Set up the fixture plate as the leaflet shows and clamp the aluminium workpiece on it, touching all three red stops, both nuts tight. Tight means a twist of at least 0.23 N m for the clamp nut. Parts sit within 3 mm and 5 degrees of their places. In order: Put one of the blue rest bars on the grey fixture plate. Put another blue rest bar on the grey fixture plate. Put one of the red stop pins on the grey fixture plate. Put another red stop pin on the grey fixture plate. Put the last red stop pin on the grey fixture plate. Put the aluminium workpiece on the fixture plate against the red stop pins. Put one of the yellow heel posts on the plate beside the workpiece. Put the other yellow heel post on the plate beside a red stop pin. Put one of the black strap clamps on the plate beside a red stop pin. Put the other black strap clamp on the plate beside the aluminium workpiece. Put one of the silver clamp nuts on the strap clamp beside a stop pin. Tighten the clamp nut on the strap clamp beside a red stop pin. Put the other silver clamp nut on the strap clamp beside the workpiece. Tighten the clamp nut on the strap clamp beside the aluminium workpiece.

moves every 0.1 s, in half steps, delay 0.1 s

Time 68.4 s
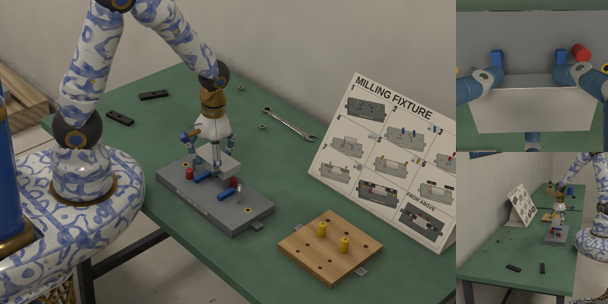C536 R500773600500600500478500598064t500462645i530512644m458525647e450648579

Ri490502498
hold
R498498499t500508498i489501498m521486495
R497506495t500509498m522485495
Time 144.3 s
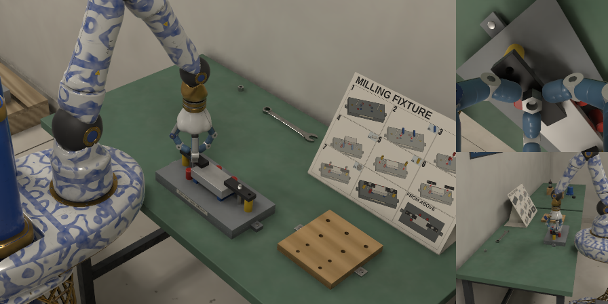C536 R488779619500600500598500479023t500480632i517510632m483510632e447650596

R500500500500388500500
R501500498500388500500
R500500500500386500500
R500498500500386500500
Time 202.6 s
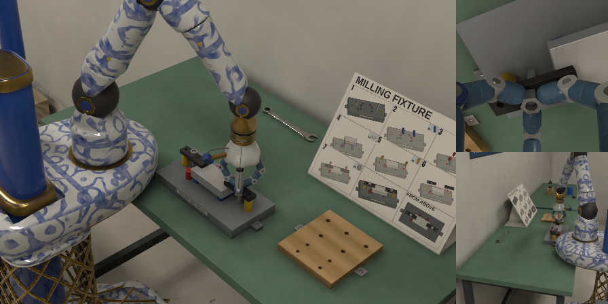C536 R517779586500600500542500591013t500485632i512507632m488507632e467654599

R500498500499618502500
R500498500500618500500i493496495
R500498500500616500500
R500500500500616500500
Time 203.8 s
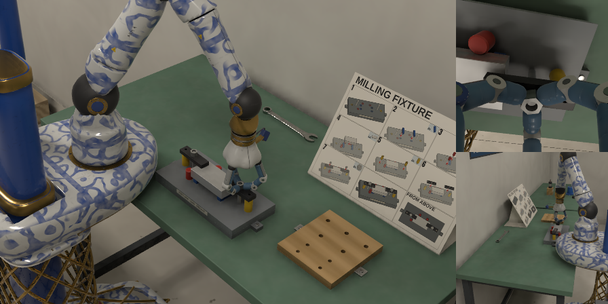C536 R517779586500600500516500401012t500485631i512507632m488507632e472656617

R500500500500618500500
R500498500500618500500t500505497i493496495
R500500500499618502500
R500500500499616502500
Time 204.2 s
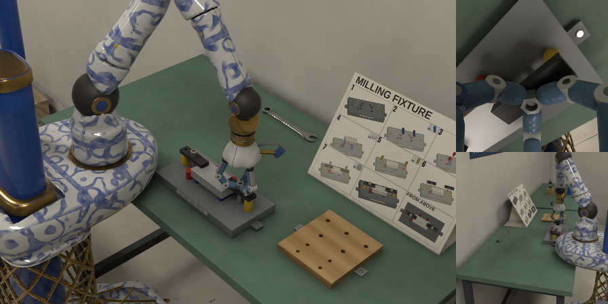C536 R517780586500600500426500433012t500485631i512507631m488507632e474659624

R500500500498610499500
R500498500498568499500
R502498501500526500500e505508516
hold
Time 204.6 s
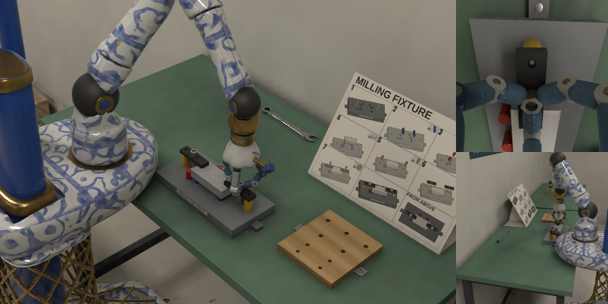C536 R517780586500600500402500480012t500485631i512507632m488507632e476662630

hold
R500498500500494500500t500503498i495497497m506496496
R500498500500486500500t500501499i498499499m502499499
R500500500500470500500t500499500i501500500m499500500
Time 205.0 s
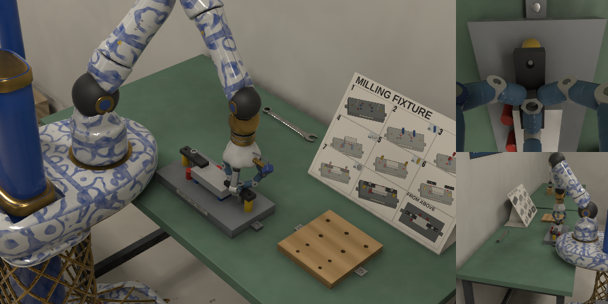C536 R517779586500600500403500476013t500485631i512508632m488507632e476662630

R500500500500450500500t500499500i501500500m499501500
R500500500500422500500t500498500i502500500m499501500
R500500500500400500500t500497500i502501500m498502500
R500498500500390500500t500496500i503501500m497502500
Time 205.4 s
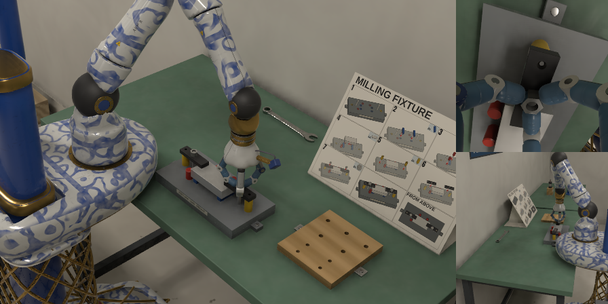C536 R517779586500600500430500429017t500483632i514509632m485508632e474659625

R500498500500388500500i503501500m498503500
R500500500500386500500t500499500m499501500
R500500500500388500500m499501500
R500498500500388500500
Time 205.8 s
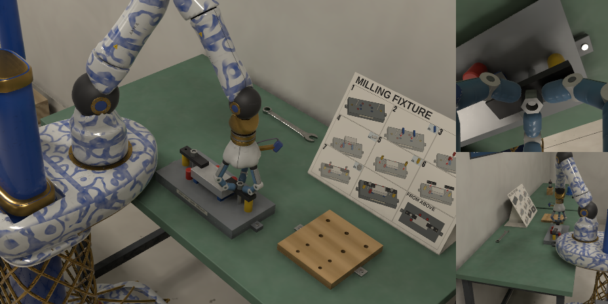C536 R517779586500600500497500400023t500480632i517510632m484510632e472656617

R500498500502386501500
R500500500502388501500t500499501
R500500500500388500500i501500501
R500498500500388500500
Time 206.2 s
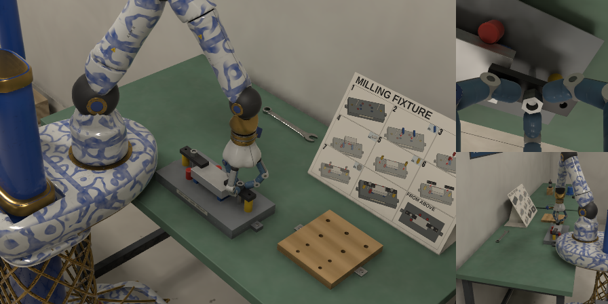C536 R517779586500600500573500431023t500480632i517510632m483510632e470655611

R500498500502386501500
R500500500502386501500
R500500500500386500500m499500501
R500498500501386498500
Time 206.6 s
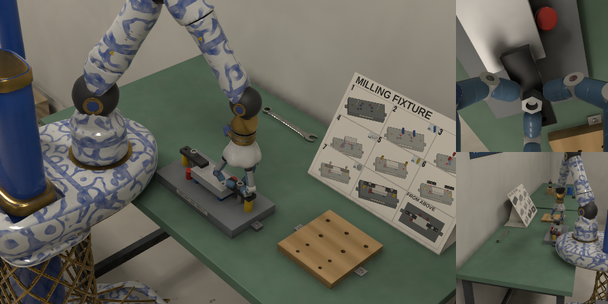C536 R517779586500600500598500521024t500479633i518510633m483510632e469654605

R500498500501388498500
R500500500500386500500
R500500500500388500500
R500500500500390500500
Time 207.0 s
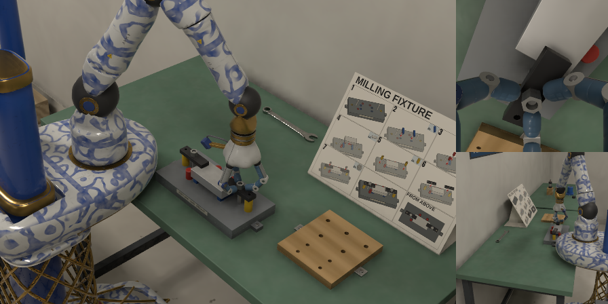C536 R517779586500600500549500587025t500479633i518510633m482510633e467654600

R500498500500386500500
R500498500500386500500
R500500500500386500500
R500500500500388500500
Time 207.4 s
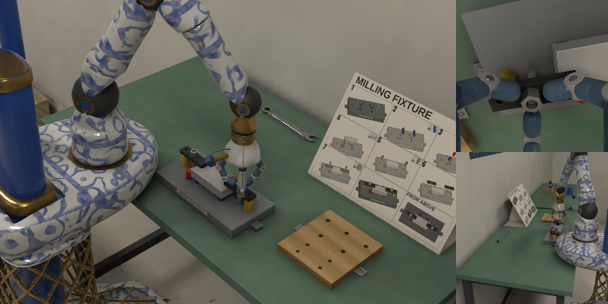C536 R517779586500600500476500597025t500479633i518510633m482510633e466654595

R500500500500396500500
R500500500502434501500
R500500500502478501500
hold
